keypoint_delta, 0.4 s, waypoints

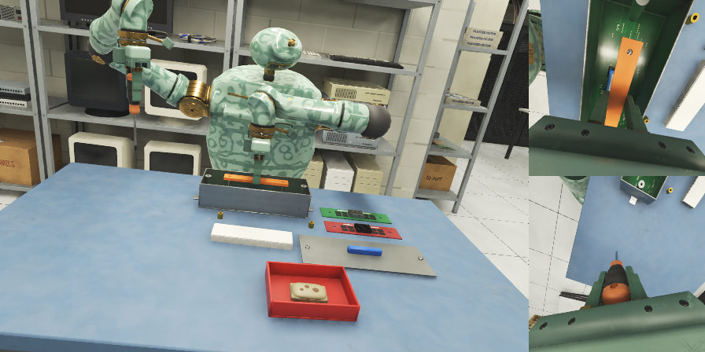R -313 188 947, 0 100 -1, 60 -1 -80, 31. L 23 381 953, 0 100 0, 0 0 -100, 27. Base. Camera 463, 4 36 93, 99 -12 0

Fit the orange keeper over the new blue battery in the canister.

R500500500518499475481500525 L500509501500500505500500493 B500500500
